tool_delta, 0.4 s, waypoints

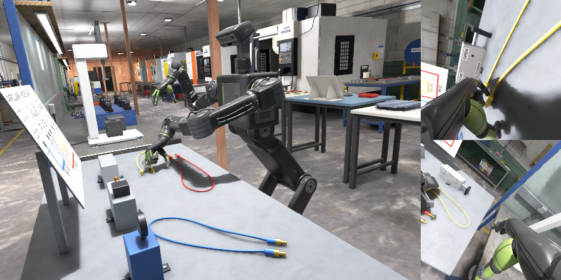R -270 166 1568, 0 100 0, -89 0 -45, 96, tips 15 -12 123, 21 106 124, 4 106 125, -13 107 122, -28 104 102. L -265 410 1141, 17 86 -49, 95 -1 31, 40, tips 15 -8 120, 15 -81 116, 6 -44 74, -10 -40 66, -22 -39 59. Base. Camera 420, -2 25 97, 100 7 0

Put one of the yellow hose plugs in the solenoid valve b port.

R500500500t500500500i500500500m500500500r500500500 L500504509500500500487t501489486i501506492m500500500r500500501l500500500 B500500500
